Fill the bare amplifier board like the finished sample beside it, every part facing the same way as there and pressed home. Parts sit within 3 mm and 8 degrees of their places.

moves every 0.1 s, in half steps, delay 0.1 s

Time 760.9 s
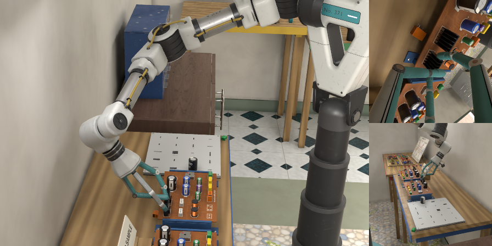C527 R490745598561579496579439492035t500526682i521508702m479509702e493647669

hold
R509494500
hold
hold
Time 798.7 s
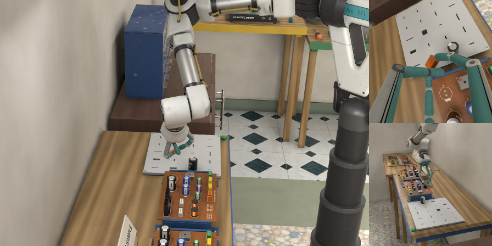C527 R499733658503579561560548436029t500524684i517506702m480507702e504626690

R541462404451466440500e500474516
R542470402448464441500e500484512
R544482403446462444500e501494507
R544490403444462448500
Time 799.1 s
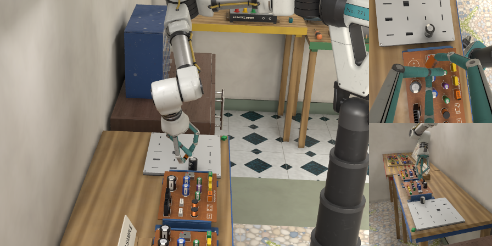C527 R508728640523589540582505443029t500524684i517506702m480507702e504621692

R544500403440462452500
R544510403439464454500
R542526406435464456500
R540540410437466462500
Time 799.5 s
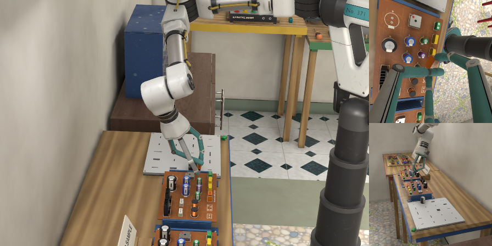C527 R516729622542589516588464468029t500524684i517506702m480507702e504623692

R535558421449474473500
R529568436464484482500e506550462
R522570457480492491500e506544462
R514560476e504534468
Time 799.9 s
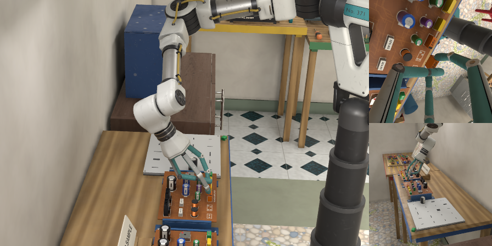C527 R522738608556583499583444494029t500524684i517506702m480507702e505632687

R508540491
R504518498499500502500
hold
hold
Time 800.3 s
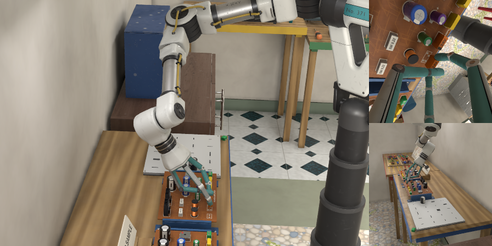C527 R523745606557582497582443496029t500524684i517506702m480507702e506636683

hold
R502502504499502502500
R502504504
R502508504
R502506501
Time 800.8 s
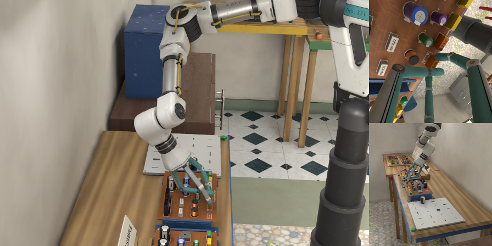C527 R523746606556583496583444495029t500524684i517506702m480507702e506636683

R502504497
R501502494
R502500492
R504500493
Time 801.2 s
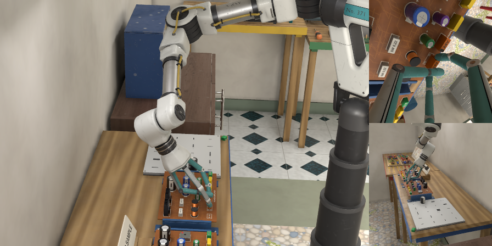C527 R523747606556583496583444495030t500524684i518507702m481507702e506637683

R504500493
hold
R504500500
R504502505
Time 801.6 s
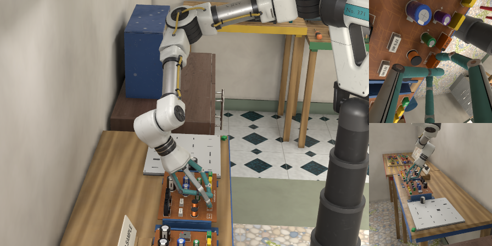C527 R523747605556583496583444495030t500524684i519508702m482507702e506637682

R503504506
hold
hold
hold
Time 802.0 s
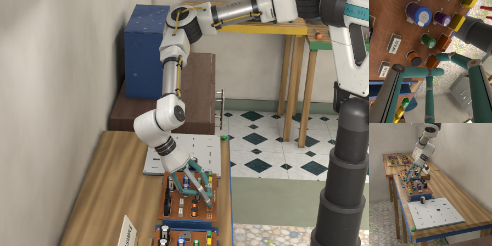C527 R522747605556583496583444495030t500524684i518508702m481508702e506637682

Rt500480512
hold
hold
Rt500488505
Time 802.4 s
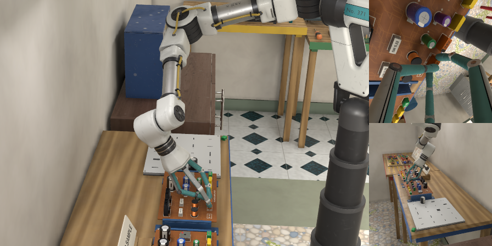C527 R522747605556583496583444495022t500512692i518508702m481508702e506637683

Rt500480507
Rt500477508
hold
hold
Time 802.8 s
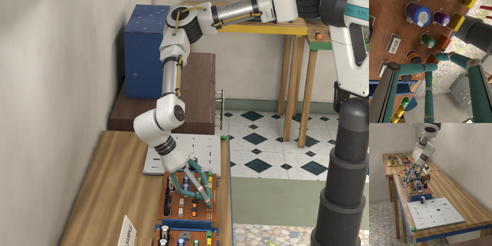C527 R523747605556583496583444495019t500509692i518506702m481506702e506637683

Rt500491505
Rt500487507
Rt500484508
Rt500479509
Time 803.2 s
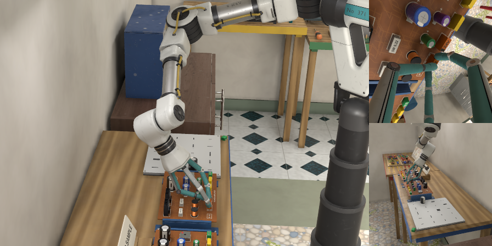C527 R522747605556583496583444495019t500509693i518505702m481506702e506637683

Rt500475509
Rt500474509
R503510502
R503516502
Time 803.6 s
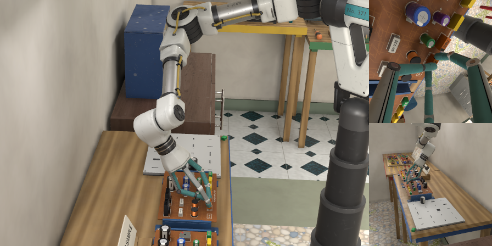C527 R523747605556583496582444495018t500508693i518505702m481505702e506637683

R506520501
R506522501
R505522503
R503522502
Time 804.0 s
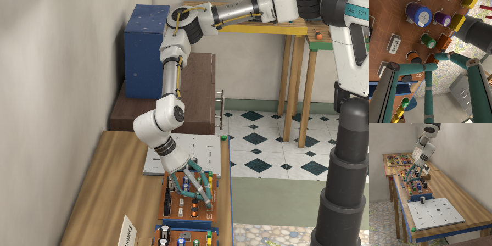C527 R523748605556582496582443495019t500509692i518505702m481505702e506638682

hold
hold
hold
Rt500520488
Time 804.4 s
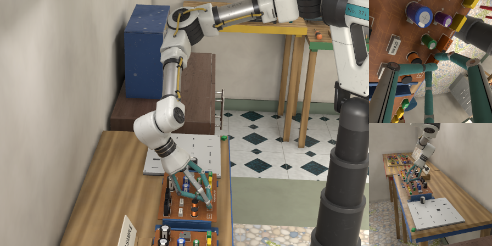C527 R523748605557582496582443496019t500509692i518505702m481506702e506638682

Rt500521487
Ri485498496
Ri484493496m515492496
hold
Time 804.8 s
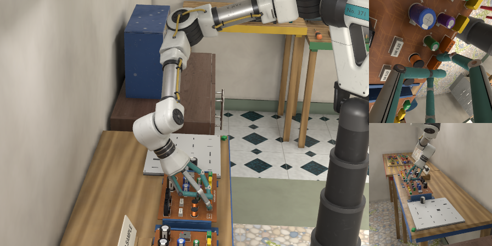C527 R522749605556583496582444495035t500529680i518510702m482510702e506639681

hold
hold
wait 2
R510498503
R512492502
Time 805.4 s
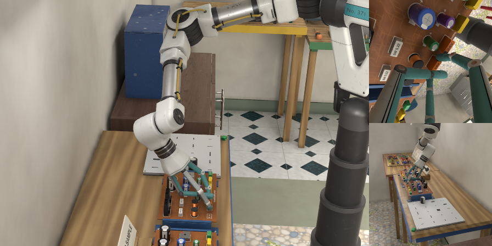C527 R522749605556583496583444495035t500530679i518509702m481509702e506639681

R512492502
R509494500
hold
hold
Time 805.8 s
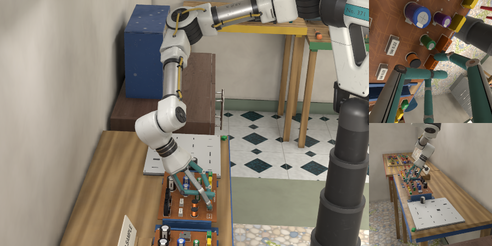C527 R523748606556583496583444495033t500530679i517504702m480504702e506638683

hold
Ri491499498m510498498
hold
Rm510499498
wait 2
Rt500497502i501501500m499501500
hold
Rt500497502i501501500m499501500
Rt500497502i501501500m499501500
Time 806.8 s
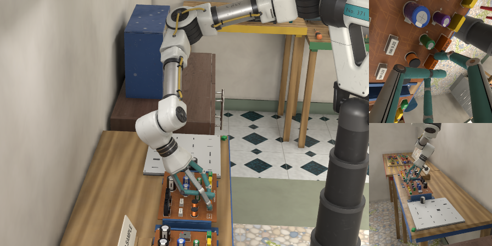C527 R524748606556583496583444495033t500527681i519504702m478504702e506638683

Rt500497502i501502500m499501500
Rt500497502m499502500
Ri501502500m498501500
Rt500499501i502501500m498501500
Rm498501500
Ri503500500m498501500
Ri504500501
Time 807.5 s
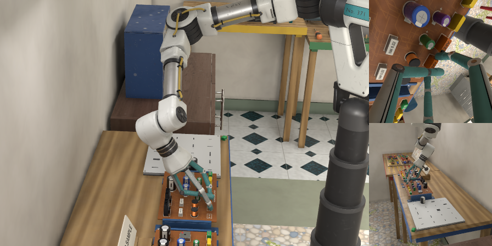C527 R524748606556583496583444495034t500523684i520506701m475507702e506638683

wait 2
R505476507
R507454520502502501500
R513436546505504507500i503500500
R520432574509508517500i500502500m500502500e503440592
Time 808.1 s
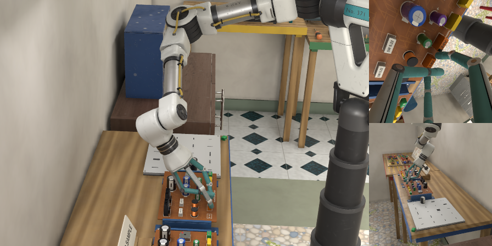C527 R524746607556583496583444495036t500523684i522505702m474507702e506637685

R528438605514512524500i500503500m500503500
R532446626516514528500i500503500
R537460638515516529500i500503500m500503500
R538470643515516529500i500503500m500503500
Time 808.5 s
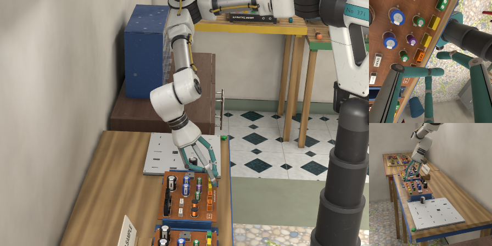C527 R527736623545589499588455486037t500523684i522508702m474510703e508627703

R539478646514516528500i500503500
R536484647514514528500i500503500m500503499
R515490644513514530500
R494496641511514529500i501501499
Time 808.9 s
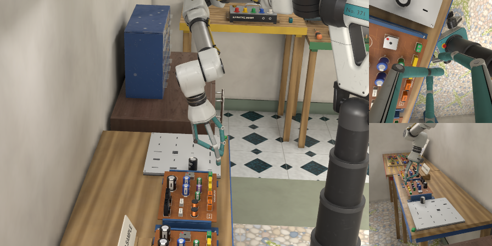C527 R531732648529596503593473475039t500523684i522512702m475513702e519620727

R471502640512516527500m499501499
R463506642510514527500i501501499
R467508644509514526500e593456583
R476510647509512526500
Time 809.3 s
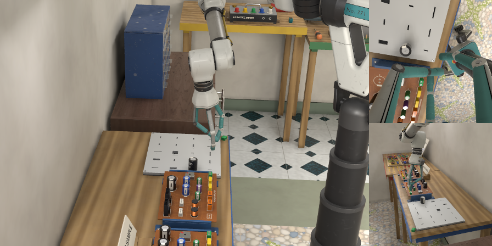C527 R527733673513599507593490465040t500523684i523513701m474515701e533613744

R494514648507512525500i500500499
R513518648507512525500e598448558
R544522638507512525500i499499499e591446547
R575526623506512526500i498499499e568440530
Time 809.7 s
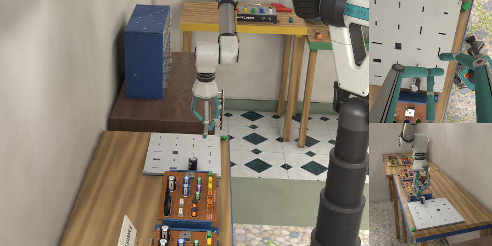C527 R523735698499599511591505458041t500523684i523513700m474515701e550605756

R600532607506514526500e540448514
R611538593505514528500e514468503
R598548579505514528500e483502493
R574556567503512527500e450530479
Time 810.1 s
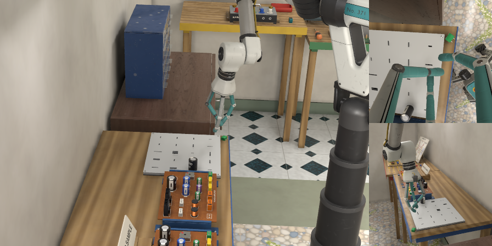C527 R536741719485598516585521451039t500523684i521512699m474515701e559597760

R542558551500508521500e433542469
R519554536e435540468
R505538519e459528479
R501518507500500500500e481514489
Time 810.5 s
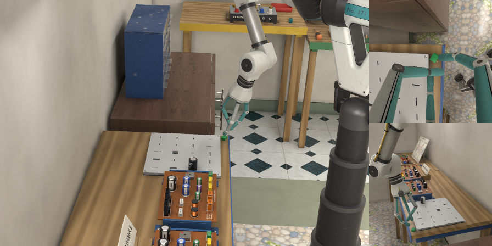C527 R545751729473595518578532447039t500524684i521512699m474515701e549602755

hold
hold
hold
hold
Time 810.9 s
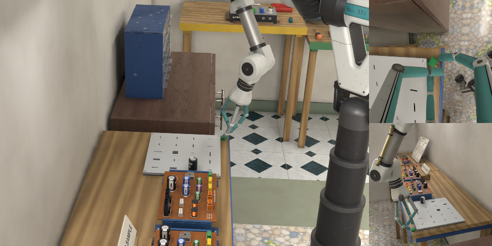C527 R545753731473595518578532447039t500524684i521512699m474515701e547604754

hold
hold
R500500496
hold
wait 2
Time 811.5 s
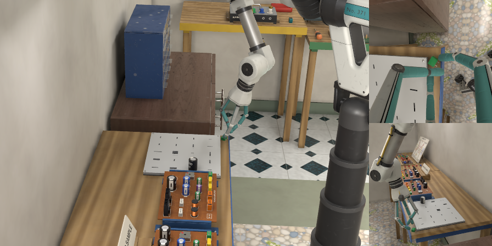C527 R545753730473595518578532447039t500524684i521512699m474515701e546604754

Rt500503498m503498499
hold
Rt500503498m503498499
Rt500503498m503499499
Rt500503498
Rt500503498
Rt500503498
